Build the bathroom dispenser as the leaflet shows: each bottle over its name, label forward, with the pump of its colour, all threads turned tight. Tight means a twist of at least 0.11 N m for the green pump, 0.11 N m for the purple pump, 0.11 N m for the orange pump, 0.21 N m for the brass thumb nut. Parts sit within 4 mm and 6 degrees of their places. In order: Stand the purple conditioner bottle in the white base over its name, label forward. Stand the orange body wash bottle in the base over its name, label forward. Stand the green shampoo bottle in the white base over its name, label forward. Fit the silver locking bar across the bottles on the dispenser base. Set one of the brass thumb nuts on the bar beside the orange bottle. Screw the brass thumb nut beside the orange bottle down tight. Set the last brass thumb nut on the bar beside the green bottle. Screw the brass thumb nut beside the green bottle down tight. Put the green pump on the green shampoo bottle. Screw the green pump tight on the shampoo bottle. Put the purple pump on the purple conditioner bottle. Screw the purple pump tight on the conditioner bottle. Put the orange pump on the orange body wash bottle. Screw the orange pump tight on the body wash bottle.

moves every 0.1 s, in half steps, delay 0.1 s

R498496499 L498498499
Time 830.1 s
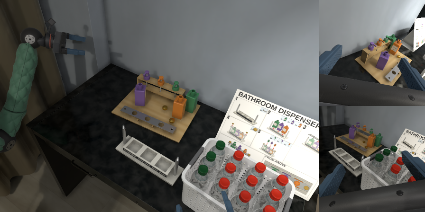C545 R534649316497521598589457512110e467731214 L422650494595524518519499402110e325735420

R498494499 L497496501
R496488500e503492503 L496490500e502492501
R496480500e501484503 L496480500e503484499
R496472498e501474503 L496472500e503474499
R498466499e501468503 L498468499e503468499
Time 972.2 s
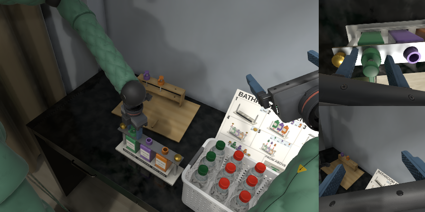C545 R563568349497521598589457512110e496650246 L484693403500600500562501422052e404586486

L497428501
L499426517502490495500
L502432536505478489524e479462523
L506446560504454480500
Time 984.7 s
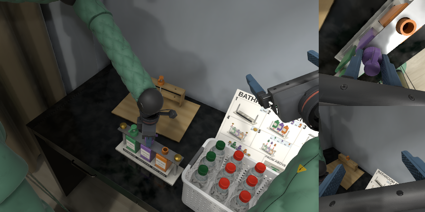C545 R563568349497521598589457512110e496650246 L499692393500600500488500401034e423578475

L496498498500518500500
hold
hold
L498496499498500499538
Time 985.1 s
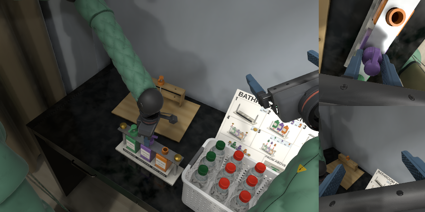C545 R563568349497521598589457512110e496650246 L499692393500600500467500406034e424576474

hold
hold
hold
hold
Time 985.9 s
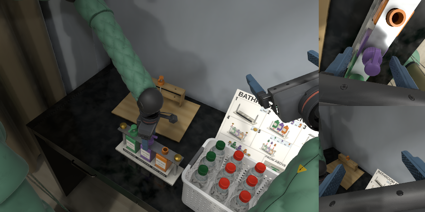C545 R563568349497521598589457512110e496650246 L499692393500600500471500404072e424576475

L498498499500408500500
L497498501500392500500
L496498500500384500500e482548496
L498498499502384501500
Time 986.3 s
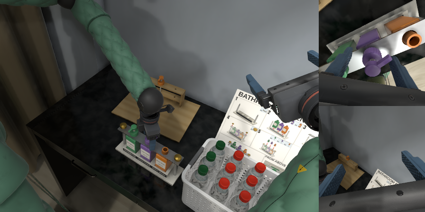C545 R563568349497521598589457512110e496650246 L499692393500600499539500408072e420583476

L498498499500382500500
L497498501501378498500
L496498500501380498500e478554490
L496496498500382500500
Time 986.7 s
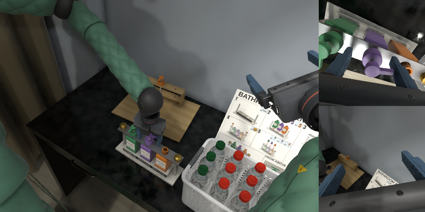C545 R563568349497521598589457512110e496650246 L499692393500600500595500470072e414593476

L498496499500380500500
L497498501500378500500
L498498499500382500500e478556480
L498498499500380500500
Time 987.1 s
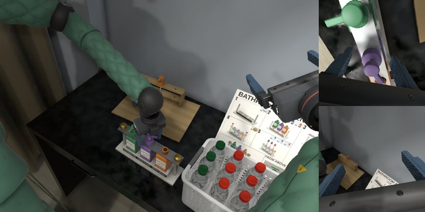C545 R563568349497521598589457512110e496650246 L499692393500600500584500554072e407605474

L498498499502382501500
L496500500502380501500
L496498498501394498500e479554473
L496498498501410498460
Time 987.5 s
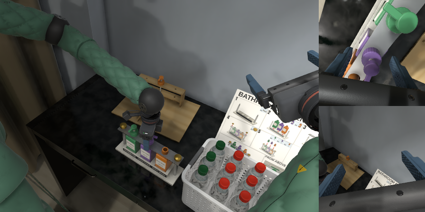C545 R563568349497521598589457512110e496650246 L499692393499600500514500599072e401617469

L497496501500444500460
L497498501500478500460
L497498501500496500460
L498496499501502498463
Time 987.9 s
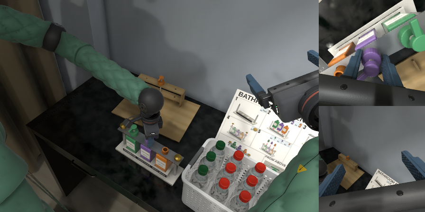C545 R563568349497521598589457512110e496650246 L499692393499600500481500598035e397624467

hold
L498496499500504500500
L498496499500528500500
L498496499500562500500
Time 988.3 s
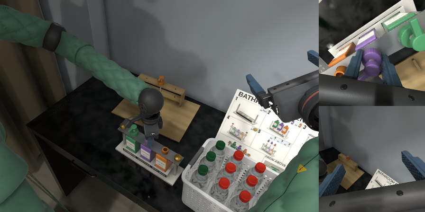C545 R563568349497521598589457512110e496650246 L499692393499600500484500599034e398624467

L498496499498590499500e533450519
L498496499498608499500
L497496501500614500500
L497498501500616500500e537440514
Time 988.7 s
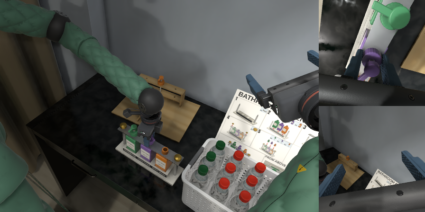C545 R563568349497521598589457512110e496650246 L499692393500600500549500587034e403615471

L498498499500616500500
L498498499500616500500
L496496498500618500500e537446505
L496496500500616500500
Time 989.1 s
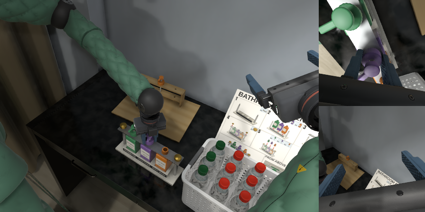C545 R563568349497521598589457512110e496650246 L499692393500600501598500521034e409602474

L497496501500616500500
L497496501500616500500e536448498
L496496498500618500500
L496496498500616500500
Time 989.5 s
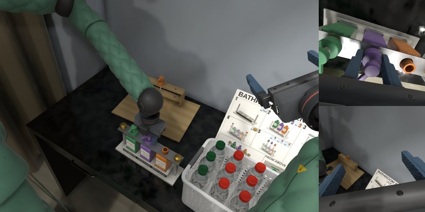C545 R563568349497521598589457512110e496650246 L499692393501600500580499440034e415591476

L496496500500616500500
L497496501500616500500e533456489
L496498500500616500500
L496498498500614500500
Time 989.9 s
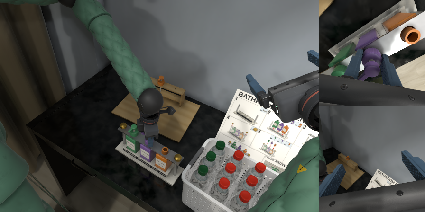C545 R563568349497521598589457512110e496650246 L499693393500600499509499400034e421581475

L496498500500604500500
L497498501502586501500e526472485
L497496501500554500500
L497496501500520500500
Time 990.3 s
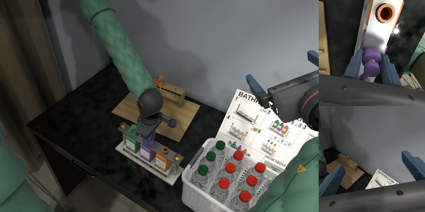C545 R563568349497521598589457512110e496650246 L499693393500600499443500418034e426573474

hold
hold
L497496501502500501538
hold
hold
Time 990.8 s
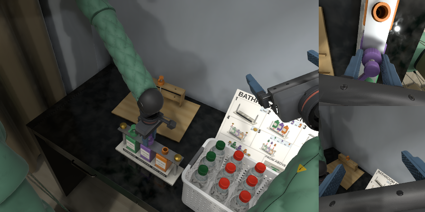C545 R563568349497521598589457512110e496650246 L499693393500600499440499420034e426572473

L496496500501500498500
L496498498
hold
L498498499500486500500
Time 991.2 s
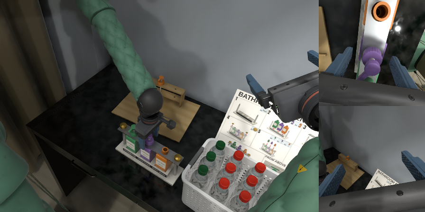C545 R563568349497521598589457512110e496650246 L499693393500600500440500420072e426572474

L498496499500456500500
L497498501500426500500
L496498500500404500500e487538501
L496498498500390500500
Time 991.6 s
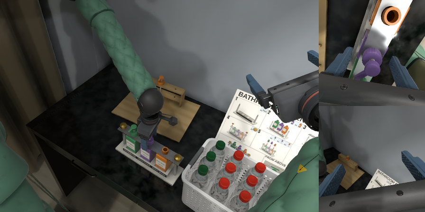C545 R563568349497521598589457512110e496650246 L499693393500600500466500406072e424575474

L496498498500386500500
L497496501500386500500e481544498
L497498501500386500500
L498498499500384500500
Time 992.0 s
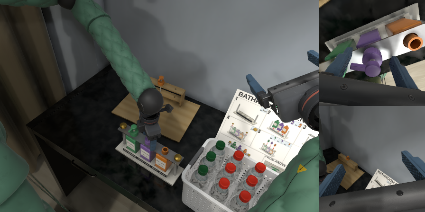C545 R563568349497521598589457512110e496650246 L499693393500600500545499411072e419584476

L496498498499386502500
L496496498500386500500e480552491
L498498499502386501500
L498498499502384501500
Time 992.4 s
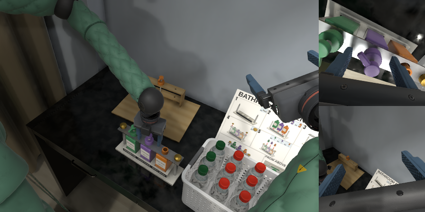C545 R563568349497521598589457512110e496650246 L499692393500600499596500473072e413594475

L496498500500386500500e475554487
L496498500500384500500
L497498501500384500500
L498498499500384500500
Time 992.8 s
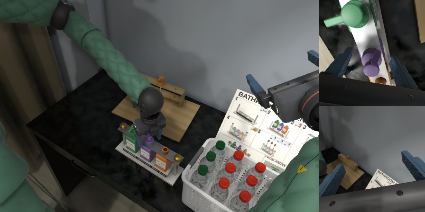C545 R563568349497521598589457512110e496650246 L499692393500600500584501554072e407605474

L498498499502384501500e477556477
L498498499502384501500
L497498501501384498500
L496498500501384498500e472562465
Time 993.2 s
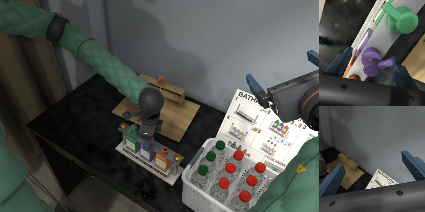C545 R563568349497521598589457512110e496650246 L499692393499600500516501599072e401617470

L496498500500386500500
L499496497500386500500e479558458
L498498499500386500500
L498498499502382501500
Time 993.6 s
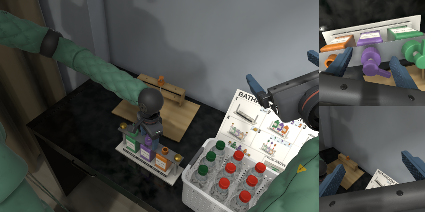C545 R563568349497521598589457512110e496650246 L499693393500600499437500578072e394631463

L496500498502384501500e479560445
L498498499503394499500
L497496501501408498500
L498498499501430498460e490534458
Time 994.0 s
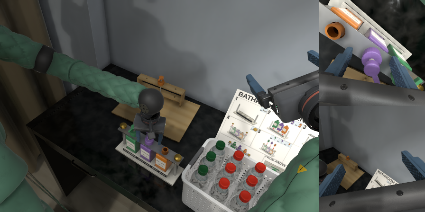C545 R563568349497521598589457512110e496650246 L499693393500600500400500506072e388643452

L498498499501466498460
L497496501500492500460
L496498500500500500460
L497498501500500500490
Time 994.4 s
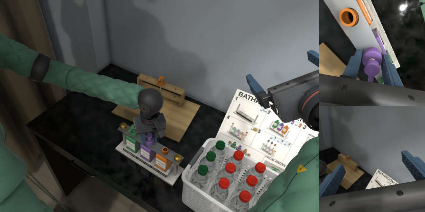C545 R563568349497521598589457512110e496650246 L499693393500600499403500474035e385648447

L498498499502500501490
L498498499502514501490
L497498501500544500500
L497498501500572500500e524460539
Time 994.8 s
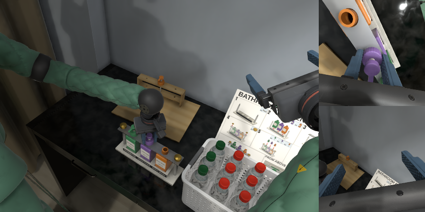C545 R563568349497521598589457512110e496650246 L499693393500600500403500478034e386647447

L497498501500596500500
L498498499500606500500e536440551
L496498498500610500500
L496498500500614500500
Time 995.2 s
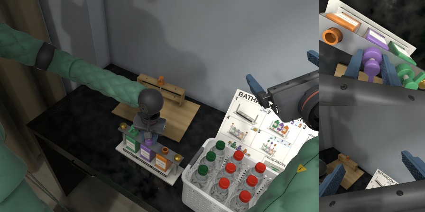C545 R563568349497521598589457512110e496650246 L499693393500600500408500539034e390638457

L496498500500612500500e538438539
L496498500500610500500
L496498500500612500500
L496498500500610500500e540440522
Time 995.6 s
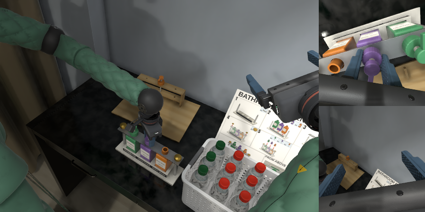C545 R563568349497521598589457512110e496650246 L499693393500600500466500594034e397625466

L497498501502610501500
L497498501502612501500
L496498500502610501500
L497498501500610500500e539442511
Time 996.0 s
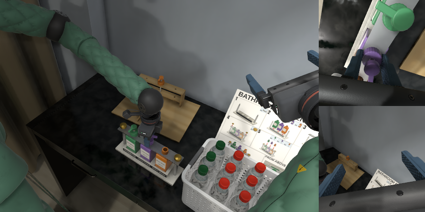C545 R563568349497521598589457512110e496650246 L499693393500600500545500590034e403613471

L497498501500610500500
L497498501500612500500
L498498499502610501500
L498498499502606501500e538452499
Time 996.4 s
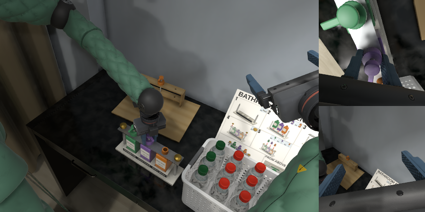C545 R563568349497521598589457512110e496650246 L499693393500600499595500530034e409601474

L497498501500592500500
L497498501500576500500
L497498501500566500500
L497498501500560500500e522474495
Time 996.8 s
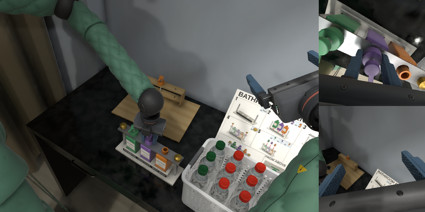C545 R563568349497521598589457512110e496650246 L499693393500600500593500463034e415592475

L497498501501558498500
L497498501501548498500
L496498498500526500500
hold
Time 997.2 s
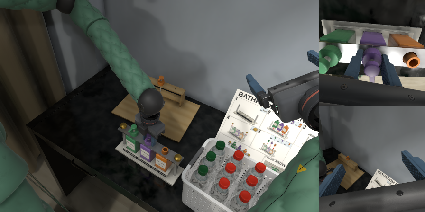C545 R563568349497521598589457512110e496650246 L499693393500600500571500430034e418587475

hold
hold
L496498500500512500500
L496498500500520500500
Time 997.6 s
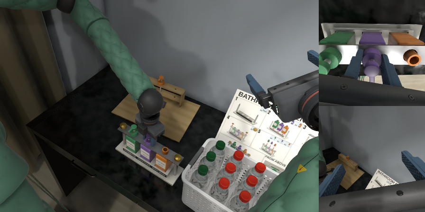C545 R563568349497521598589457512110e496650246 L499693393500600500569500427034e418587475

hold
L496498498501506503500
hold
hold
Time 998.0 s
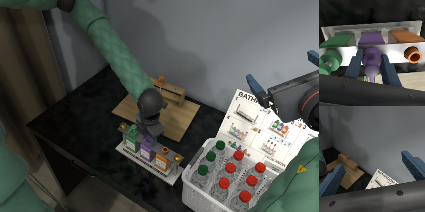C545 R563568349497521598589457512110e496650246 L499693393500600500563500422034e418586475

L496498500500504500518
hold
hold
hold
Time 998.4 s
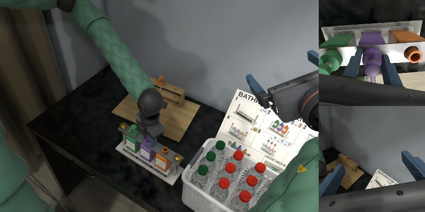C545 R563568349497521598589457512110e496650246 L499693393500600500562500422048e418586475

L498492499
L498480499
L498464499
L497442501
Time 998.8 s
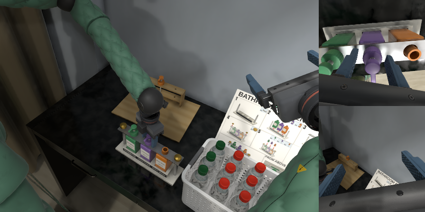C545 R563568349497521598589457512110e496650246 L499691393500600500562500421052e418585476

L498426505501496498500e503458512
L501426522502486495500
L507434544503472488524
L512448567504446476500
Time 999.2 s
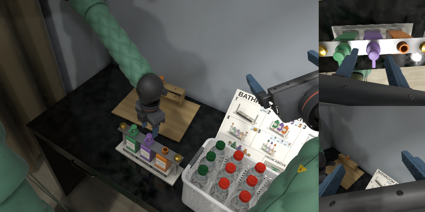C545 R563568349497521598589457512110e496650246 L500677396503600501567499426052e417577479

L515460583503424464500
L516472588498412460500
L515478590493408457500
L516482592486406457500
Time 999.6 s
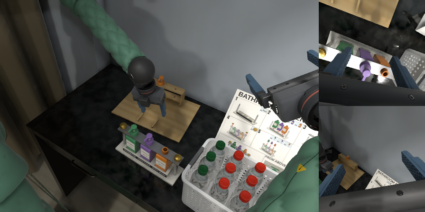C545 R563568349497521598589457512110e496650246 L504669413525596509594479472076e404577489

L515488590479408458500
L514492592471408461500
L512494591467412466500e424574499
L511498593463412470500e435568493
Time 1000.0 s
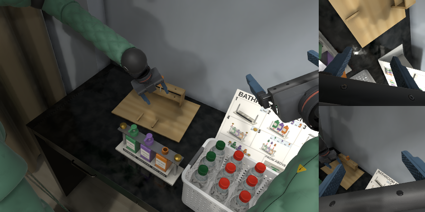C545 R563568349497521598589457512110e496650246 L507667432542589516580455540076e384592493

L511502593458412477500e447566487
L510506592455412484500e461562480
L508506591454410490500e477554479
L504510589452408499500e493546475
